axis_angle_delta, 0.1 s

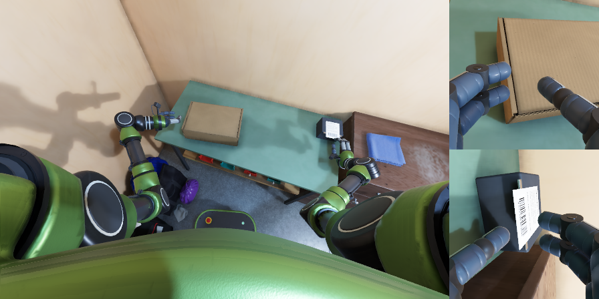R 563 -572 861, 95 1 -30, 30 -6 95, 25, tips 0 -22 145, 12 21 146, -12 21 147. L 596 291 976, 73 -35 -59, -34 -93 14, 24, tips 0 21 146, 12 -20 147, -12 -20 146. Base. Camera 95 4 1661, 44 3 -90, 7 -100 0

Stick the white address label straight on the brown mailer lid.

right position: 1.4 -0.1 -0.9; rotation: -0.69 0.02 -0.72 0.7; gripper: 2.6; thumb: 0.0 0.0 0.0; index: 0.0 0.0 0.0; middle: 0.0 0.0 0.0
left gripper: 2.4; thumb: 0.0 0.0 0.0; index: 0.0 0.0 0.0; middle: 0.0 0.0 0.0
base: 0.0 0.0 0.0
